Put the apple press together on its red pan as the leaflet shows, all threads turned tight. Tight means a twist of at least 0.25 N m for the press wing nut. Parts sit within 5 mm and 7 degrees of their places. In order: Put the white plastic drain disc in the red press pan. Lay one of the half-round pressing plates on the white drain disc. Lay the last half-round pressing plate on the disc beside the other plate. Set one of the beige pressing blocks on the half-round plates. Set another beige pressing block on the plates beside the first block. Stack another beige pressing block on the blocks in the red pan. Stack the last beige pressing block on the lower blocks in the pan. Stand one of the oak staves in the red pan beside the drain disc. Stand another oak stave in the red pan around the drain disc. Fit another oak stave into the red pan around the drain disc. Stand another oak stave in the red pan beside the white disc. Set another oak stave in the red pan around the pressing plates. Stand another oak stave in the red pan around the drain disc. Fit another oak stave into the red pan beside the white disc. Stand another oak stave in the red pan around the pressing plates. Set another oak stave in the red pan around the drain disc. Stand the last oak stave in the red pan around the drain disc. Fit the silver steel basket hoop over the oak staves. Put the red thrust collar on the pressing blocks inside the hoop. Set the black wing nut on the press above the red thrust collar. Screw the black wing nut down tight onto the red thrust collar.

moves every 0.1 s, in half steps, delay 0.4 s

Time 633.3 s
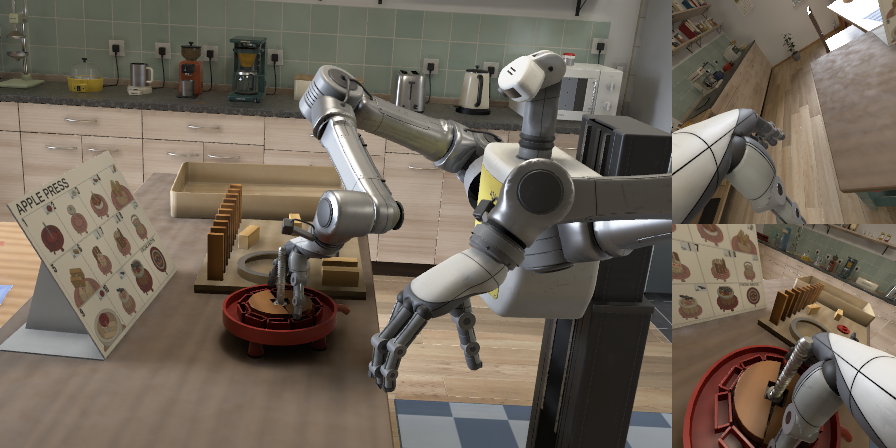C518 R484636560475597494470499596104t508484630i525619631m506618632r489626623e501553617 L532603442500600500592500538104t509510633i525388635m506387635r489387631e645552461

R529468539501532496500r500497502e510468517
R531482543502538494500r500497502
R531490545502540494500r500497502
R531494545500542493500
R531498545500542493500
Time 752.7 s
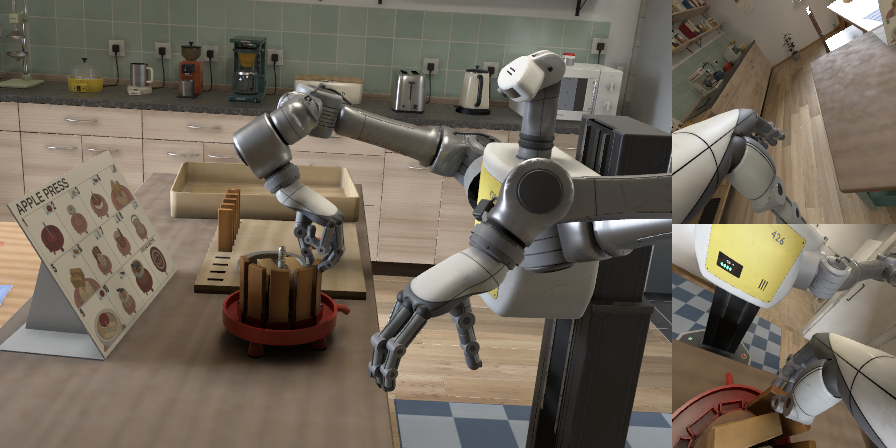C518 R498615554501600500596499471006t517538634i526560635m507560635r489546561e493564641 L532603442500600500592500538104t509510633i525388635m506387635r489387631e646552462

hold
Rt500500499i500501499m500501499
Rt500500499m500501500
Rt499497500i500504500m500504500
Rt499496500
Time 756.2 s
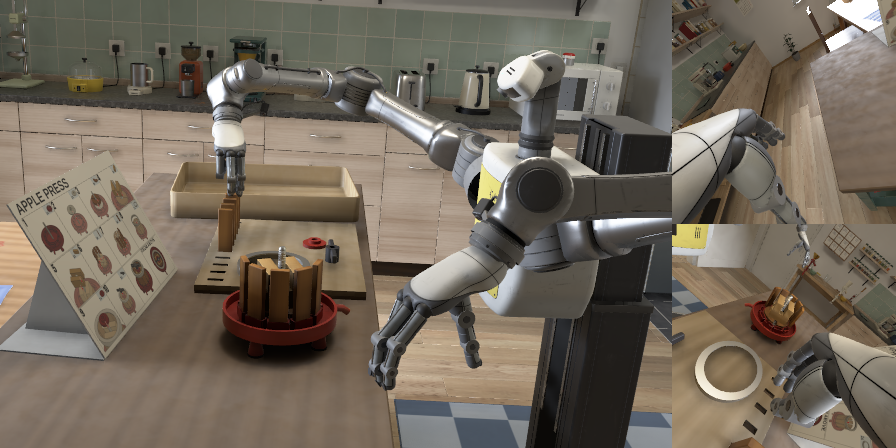C518 R447609648500600499510499401016t516534634i526567635m507567635r489544571e519562711 L532603443500600500592500538104t509510633i525388635m506387635r489387631e646552462

R501514498
R502506497
hold
hold
hold
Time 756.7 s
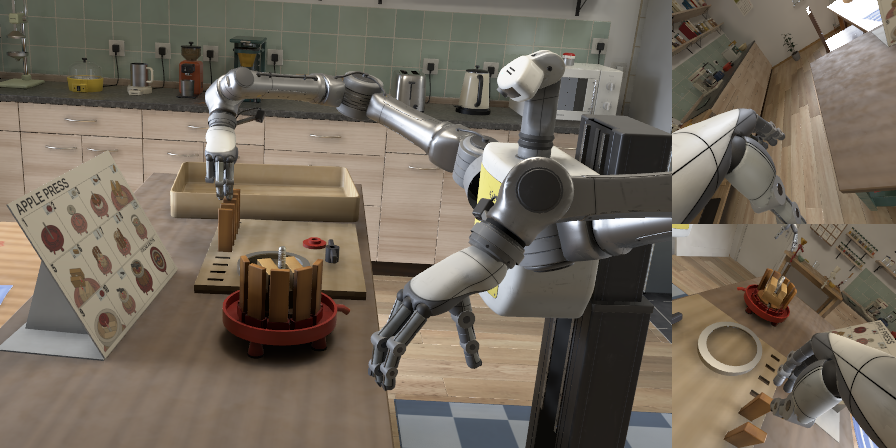C518 R442616656500600500504500400016t516534634i526567635m507567635r489544571e519565712 L532603443500600500592500538104t509510633i525388635m506387635r489387631e645552462

hold
R504500495
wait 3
R501510498t500498500i499502500m500502500
R502522497
R504532498i500502500m500502500
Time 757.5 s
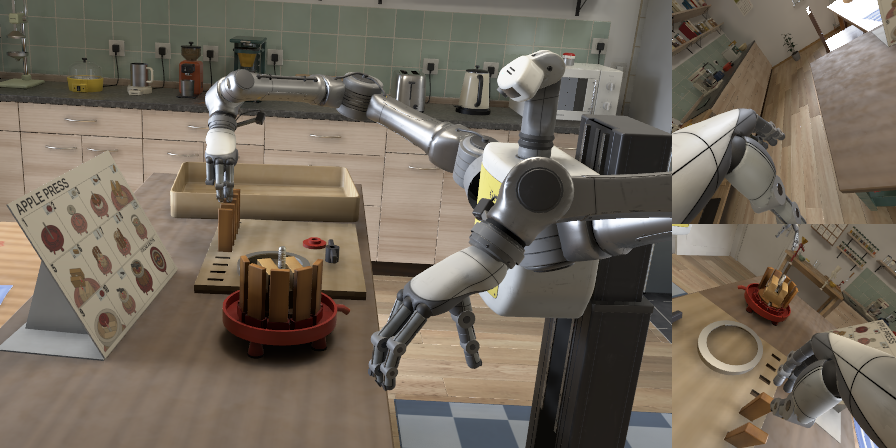C518 R443616655500600500504500400016t516534634i526567635m507567635r489544571e519565712 L532603443500600500592500538104t509510633i525388635m506387635r489387631e645552462

R504534498
R503532500
R502524497
R502512497
hold
hold
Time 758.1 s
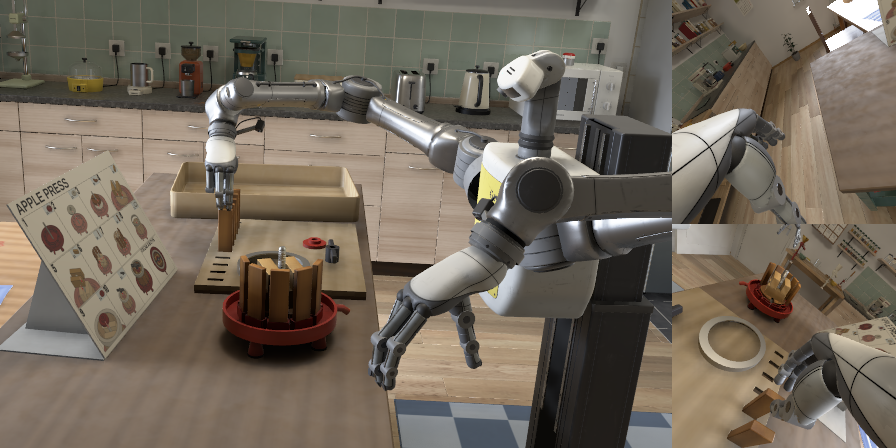C518 R443622655500600500504500400020t516532634i526569635m507569635r489544571e519568713 L532603443500600500592500538104t509510633i525388635m506387635r489387631e645552462

Rt500501500i500498500m500499500
Rt501504500i500495500m500495500
hold
Rt501504500i500495500m500495500
Rt501503500i500495500m500495500
Rt500503500i500495500m500495500
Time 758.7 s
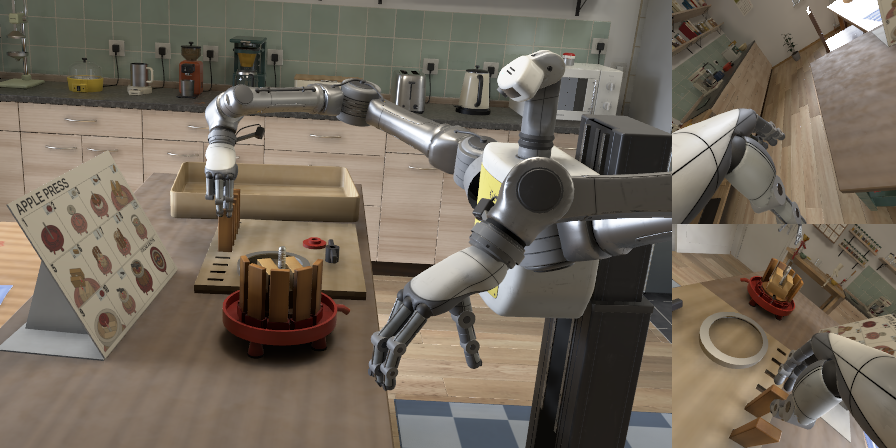C518 R443625655500600500504500400017t516534634i526567635m507568635r489544571e518568713 L532603443500600500592500538104t509510633i525388635m506387635r489387631e646552462

Rt500499500i500498500m500495500
Rt501507498i499497499m500498499
Rt502516494i498494497m499495496r500500497
Rt503523492i498491496m499493495
Rt502521492m499492495r500500497
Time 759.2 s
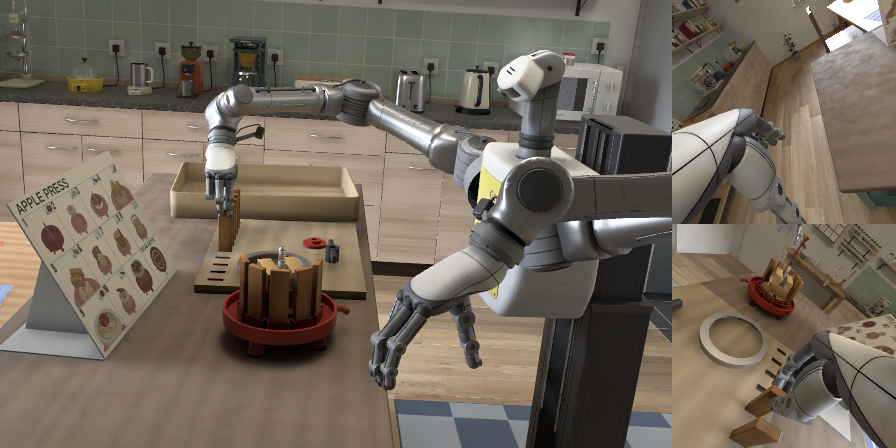C518 R443624655500600500504500400009t516536635i526561636m507561636r489544571e518568713 L532603443500600500592500538104t509510633i525388635m506387635r489387631e645552462

Rt502519493i498490496m500491496r500500497
Rt502519493r500500497
R503488500t501519493r500500497
R504474498t501519493m499491496r500501497
R504452495t501519493r500501497e497474488
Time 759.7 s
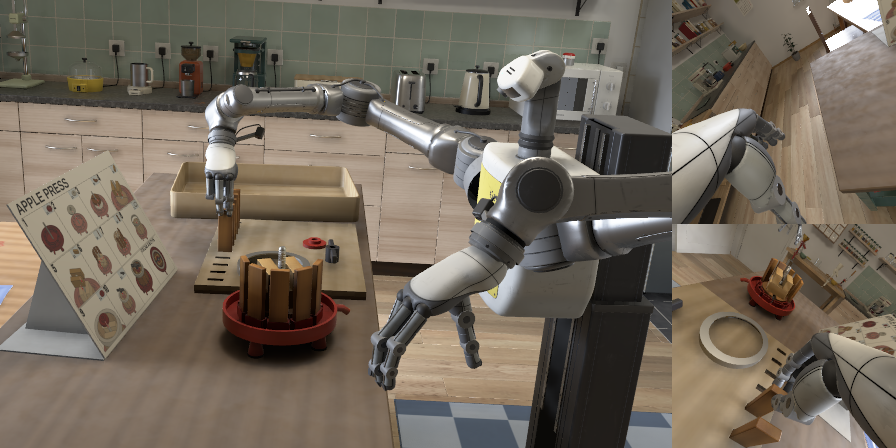C518 R443625655500600500504500400006t517539634i526561635m507561635r489544567e518569713 L532603443500600500592500538104t509510633i525388635m506387635r489387631e645552462

R506440492t501519493r500501497
R515438474t501519493r500501498
R525448453t501519493
R535456429t501519493r500502499
R544466413t501519493e498474486
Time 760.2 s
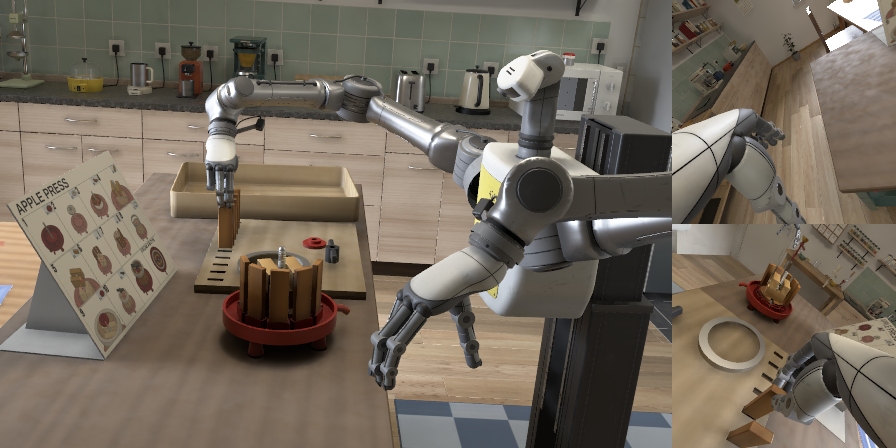C518 R443616654500600500504500400006t517539634i526561635m507561635r489545562e519564712 L532603443500600500592500538104t509510633i525388635m506387635r489387631e646552462

R550470402t501519493e496470482
R553474398497500500500t501519493e494470478
R555474396t501519493e489474474
R556474394t501519493e485474469
R554474393t501519493e483470463
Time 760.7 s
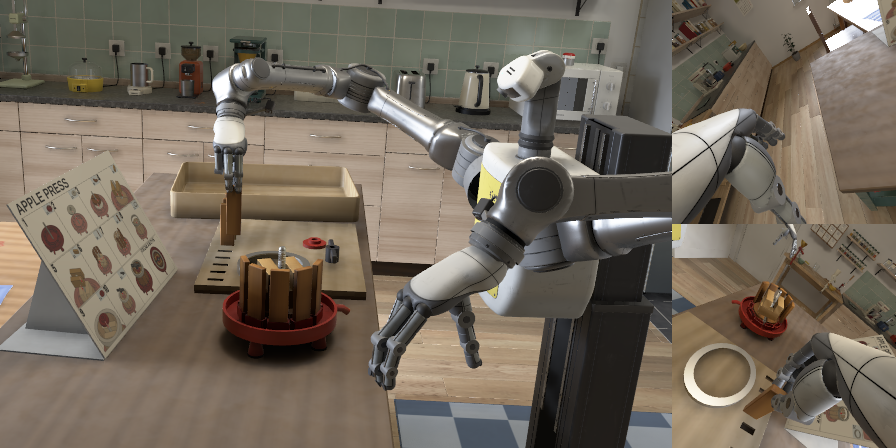C518 R452605637500600500504500400006t517539634i526561635m507561635r489547560e520558710 L532603443500600500592500538104t509510633i525388635m506387635r489387631e645552462

R553476395t501519493e481470459
R553474395496502499500t501519493e482468454
R555474396t501519493
R555474396t501519493
R552478399t501519493e480466440
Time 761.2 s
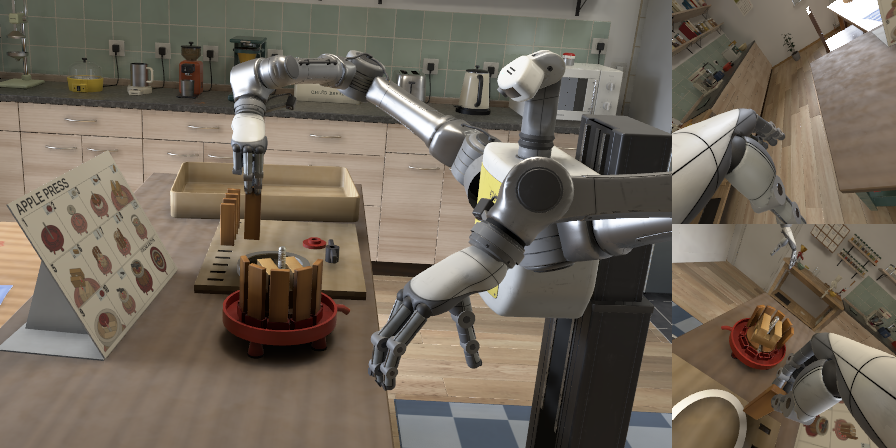C518 R465598610500600500504500400006t517539634i526561635m507561635r489547560e517550702 L532603443500600500592500538104t509510633i525388635m506387635r489387631e645552462

R545490409t501519493e483470443
R539502424t501519493e484480451
R527518450t501519493e487494468
R516526472t501519493e490500480
R508532489t500519493
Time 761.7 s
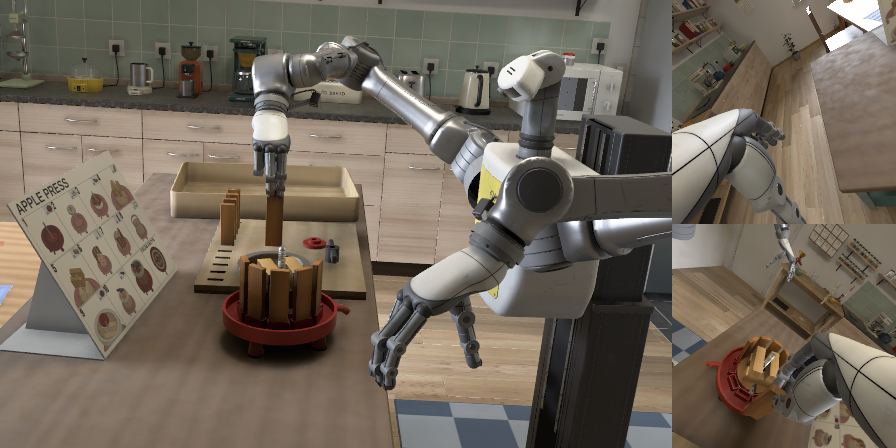C518 R477593587500600498503498400006t517539634i526561635m507561635r489547560e514543692 L532603443500600500592500538104t509510633i525388635m506387635r489387631e645552462

R505528496t500519493
R503518500t500519493
Rt500519493
Rt500519493
Rt500519493
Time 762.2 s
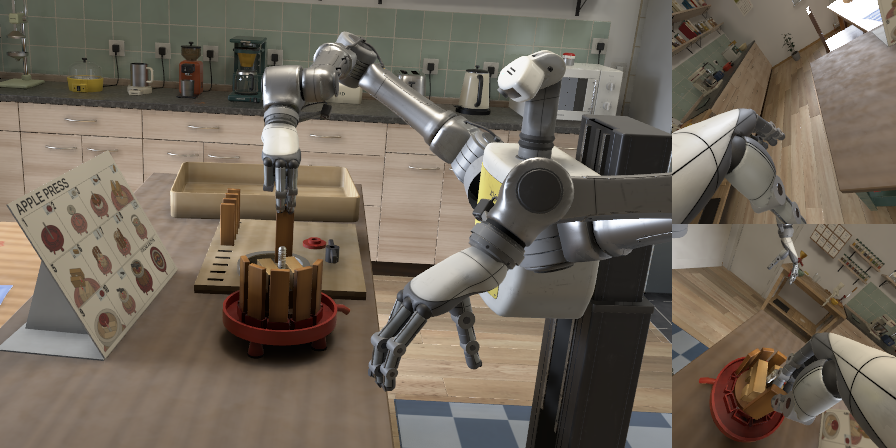C518 R481598577500600498503498400006t517539634i526561635m507561635r489547560e511541684 L532603443500600500592500538104t509510633i525388635m506387635r489387631e645552462

R501502498t500519493
R502510497t500519493
R502520494t500519493
R502530494500498500500t500519493
R500538493t500519493
R502538494502498501500t500519493
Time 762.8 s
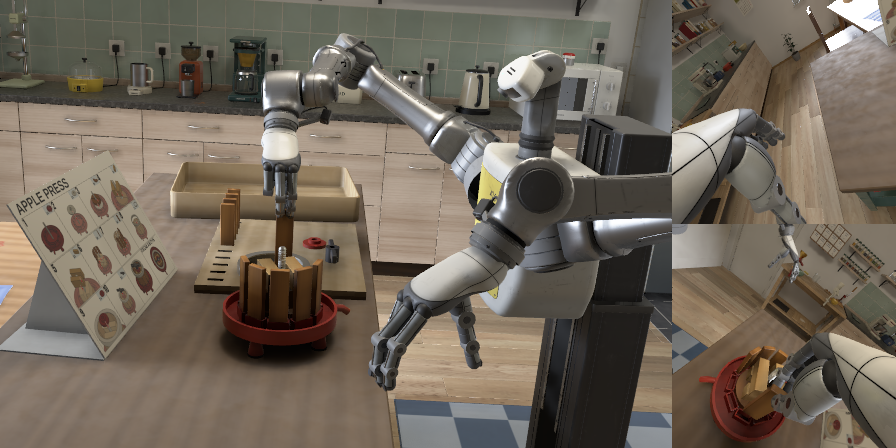C518 R481599577500600498503498400006t517539634i526561635m507561635r489547560e510541684 L532603443500600500592500538104t509510633i525388635m506387635r489387631e645552462

R504532495t500519493e492506491
R502522497t500519493e495502494
R503516500t500519493e497504498
R503516500t500519493e495508496
R503516500t500519493i498491497e496508499
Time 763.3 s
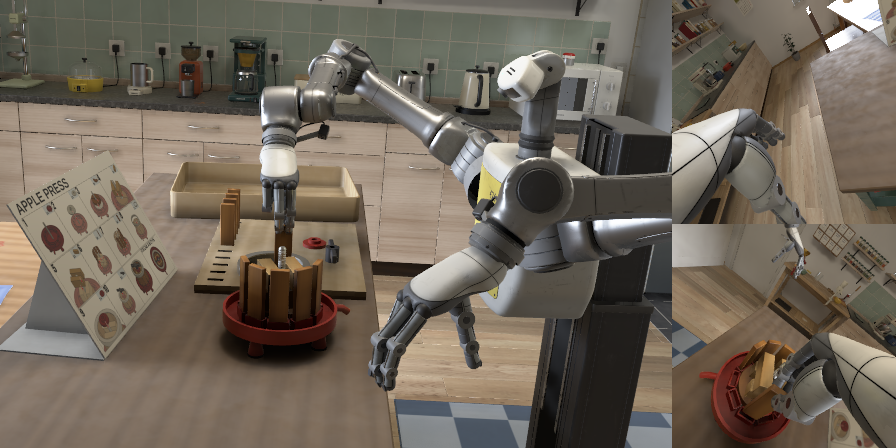C518 R481608576500600499504499400006t517539634i526561635m507561635r489547560e508544682 L532603443500600500592500538104t509510633i525388635m506387635r489387631e645552462

R503520500t500519493e494508498
R503522500t500519493e494508498
R501522498t500519493e495508496
R501520498t499519493e495508496
R503514500t499519493e497506498
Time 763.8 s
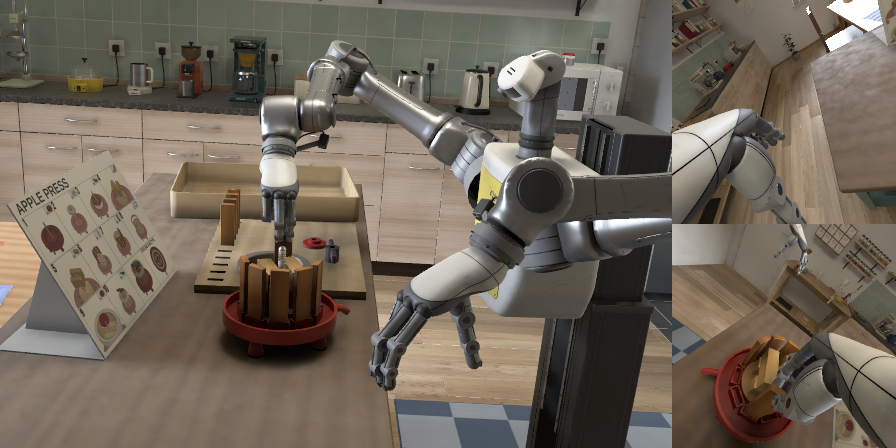C518 R481612576500600499504499400006t517539634i525561635m507561635r489547560e507545682 L532603443500600500592500538104t509510633i525388635m506387635r489387631e645552462

R503506500t499519493
Rt499519493
Rt499519493
Rt499514495i499493497m499493497
Rt500505499i500497499m500498499
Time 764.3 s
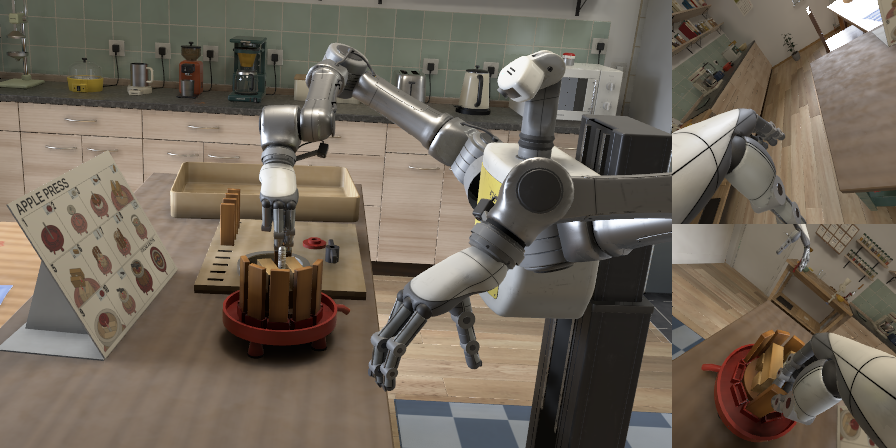C518 R481615576500600498504498400006t517539634i525561635m507561635r489547560e506546682 L532603443500600500592500538104t509510633i525388635m506387635r489387631e645552462

Rt500499500i500501500m500501500
hold
Ri499501500m500501500
Rt500500499i500501500m500501500
Rt500498500i500503500m500503500
Rt500497500
R503498500m500502500r500499501
R503490500t500499500i500502500m500502500r500498505
R503476500r500497507
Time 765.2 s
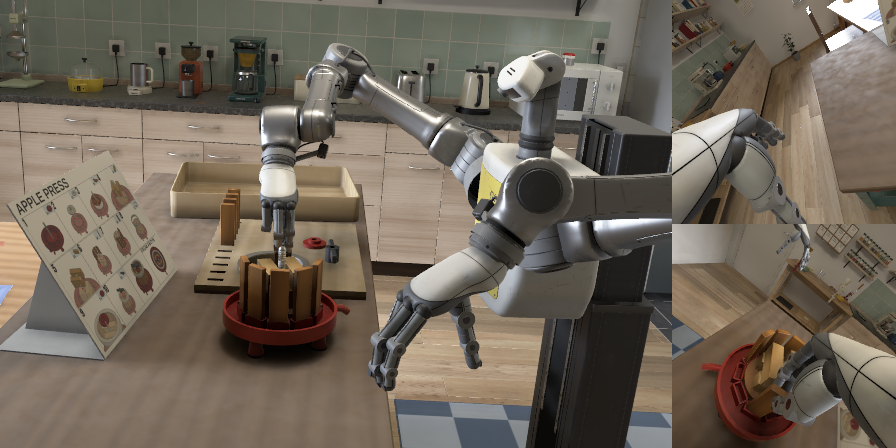C518 R481616576500600498504498400010t516537633i525563636m507563635r489547560e506546682 L532603443500600500592500538104t509510633i525388635m506387635r489387631e645552462

R500460503t500500501r500498507
R497448510r500499505
R489450529r500500504e515492521
R480460550r500500502e517500535
R470480575e519512549
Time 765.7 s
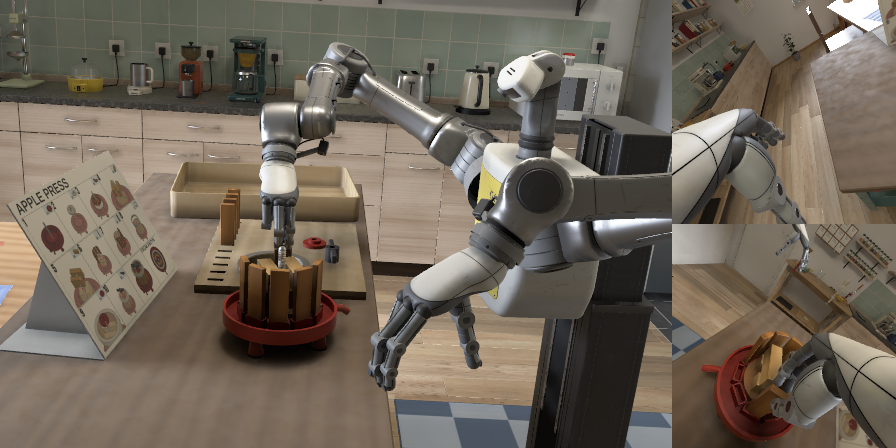C518 R481613576500600498504498400016t516534634i525567635m507566635r489545565e507546682 L532603443500600500592500538104t509510633i525388635m506387635r489387631e645552462

R464498593e520524557
R459508599e520530557
R458510601e521528553
R458510601503500500500e521526545
R459512602e519526541
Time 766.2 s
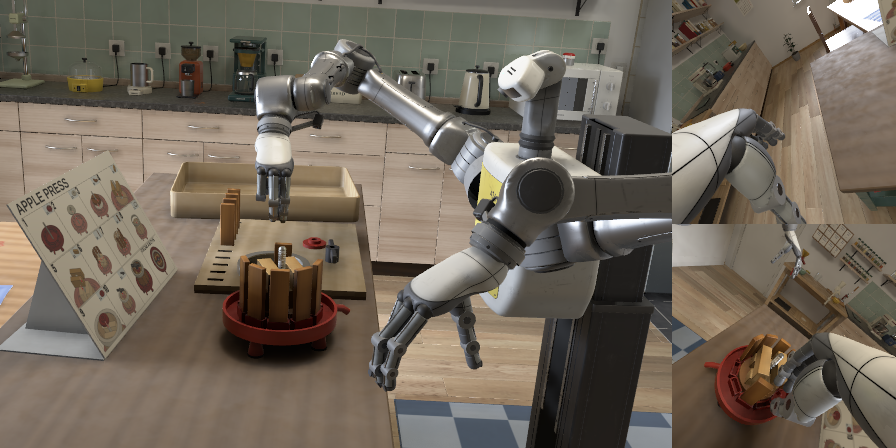C518 R476603588499600498504498400016t516534635i525567636m507567635r489544571e512546693 L532603443500600500592500538104t509510633i525388635m506387635r489387631e645552462

R458512601e518524536
R458510601e516520529
R458510601e512520524
R458510601e510518520
R459510599503502500500
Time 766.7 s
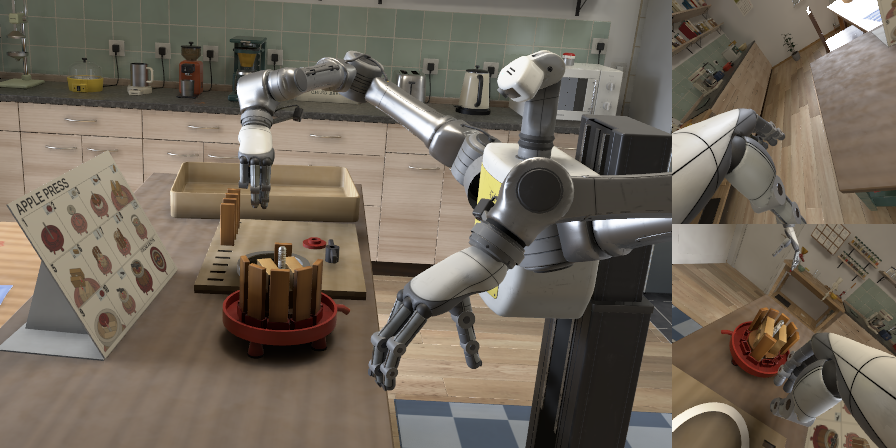C518 R465605614500600498504498400016t516534635i525567636m507567635r489544571e519554707 L532603443500600500592500538104t509510633i525388635m506387635r489387631e645552462

R457512598
R457510598
R459510596e493514500
R463514587e489512494
R470518570e486512492
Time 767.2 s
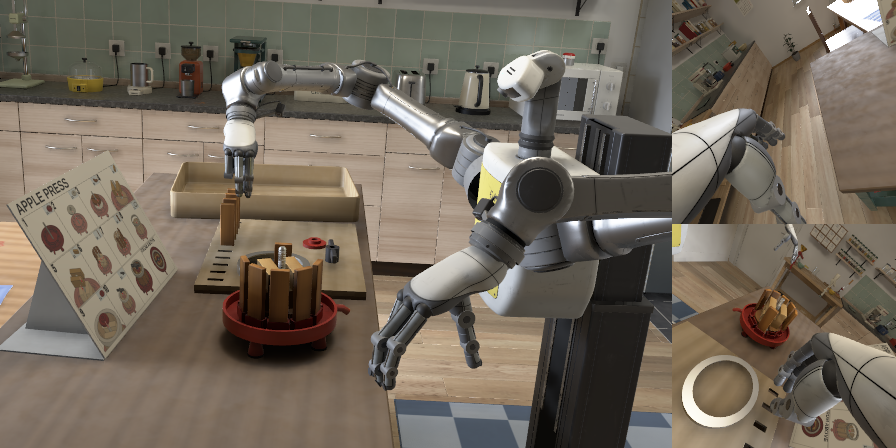C518 R453607641500600498503498400016t516534635i525567636m507567635r489544571e523559713 L532603443500600500592500538104t509510633i525388635m506387635r489387631e645552462

R480526550
R489530529
R496528512
R499520502
R501510498
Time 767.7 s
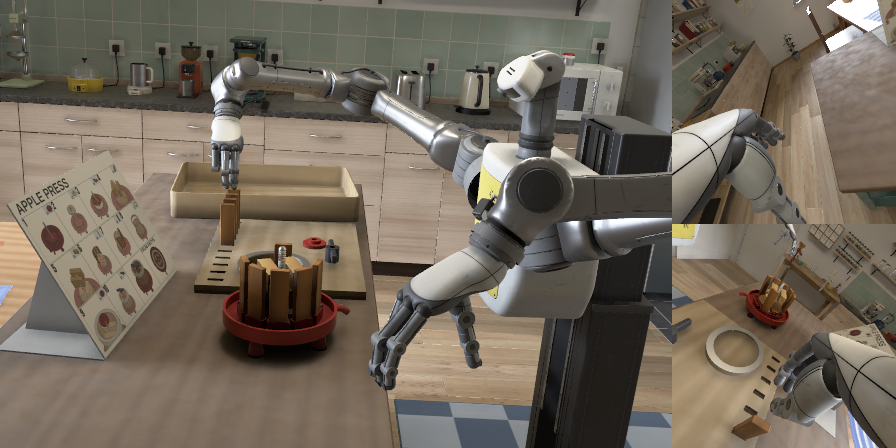C518 R444611663500600498503498400016t516534635i525567636m507567635r489544571e522563714 L532603443500600500592500538104t509510633i525388635m506387635r489387631e645552462

hold
hold
hold
R502510497502500501500t500498500i500502500m500502500
R504522495503498500500
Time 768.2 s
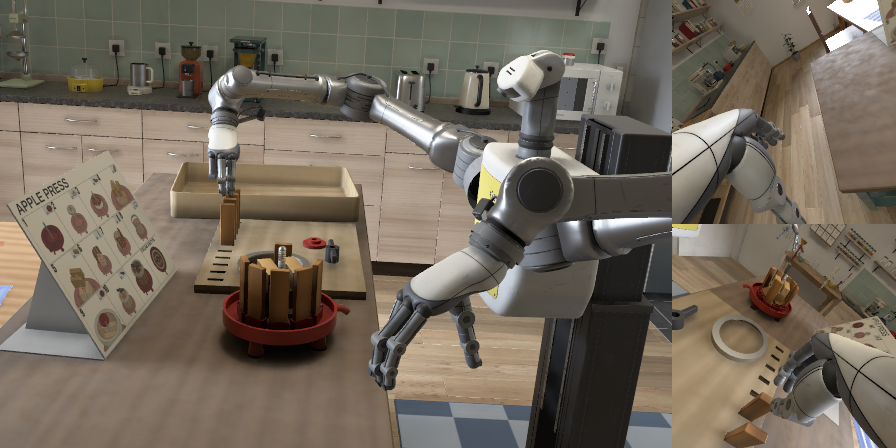C518 R442616666500600499503499400016t516534635i525567636m507567635r489544571e521565715 L532603443500600500592500538104t509510633i525388635m506387635r489387631e646552462

R505534496m500502500
R504536498
R501532498
R501524498
R502514497
hold
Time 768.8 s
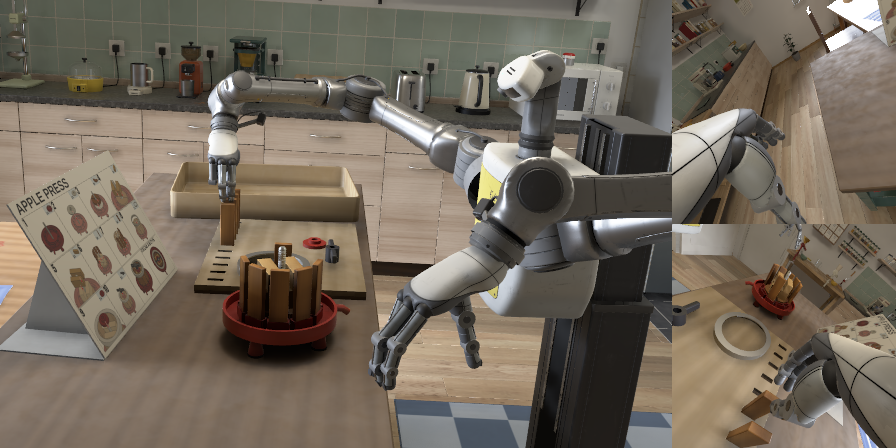C518 R442621666500600500504500400020t516532635i525569636m507569635r489544571e521568715 L532603443500600500592500538104t509510633i525388635m506387635r489387631e645552462

hold
hold
Rt501505500i500496500m500497500
Rt501506500i500495500m500495500
Rt501506500i500494500m500495500
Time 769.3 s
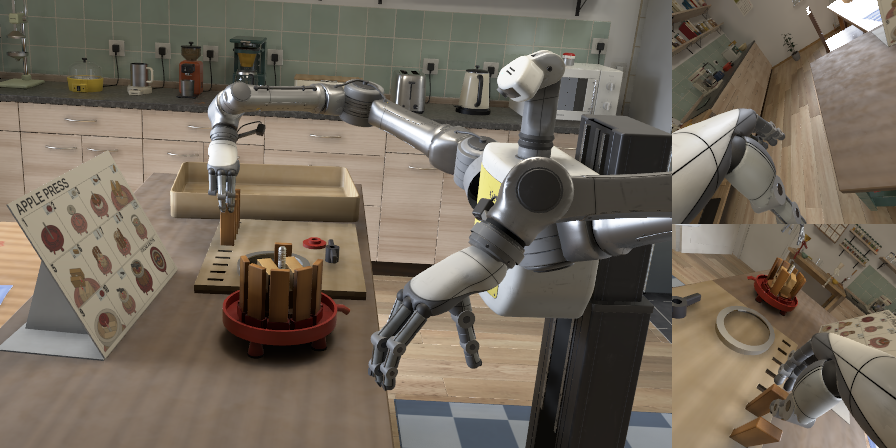C518 R442625666500600500504500400020t516532635i525569636m507569635r489544571e521569715 L532603443500600500592500538104t509510633i525388635m506387635r489387631e646552462

Rt501505500i500494500m500495500
Rt501505500i500494500m500495500
Rt500500499i500499500m500495500
Rt501509497i499495498m499497498
Rt502518493i498492496m499495496r500500497
Rt503525491i498489496m499492496
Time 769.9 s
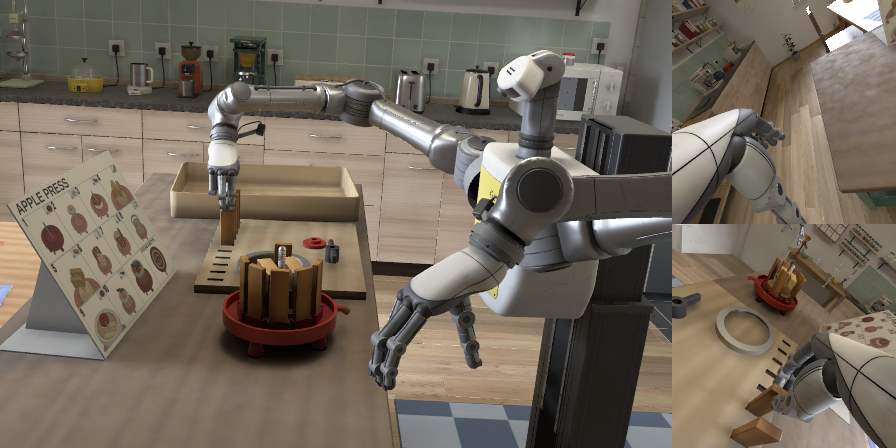C518 R442625666500600500504500400008t516538635i526562636m507563636r489544571e521569715 L532603443500600500592500538104t509510633i525388635m506387635r489387631e645552462

Rt503523491m500492496r500500497
Rt502522492i498489496r500500497
Rt502521492i497488495m499491495r500500497
R503492500t502521492r500500497
R503482500t502522492m499491496r500501497e496486492
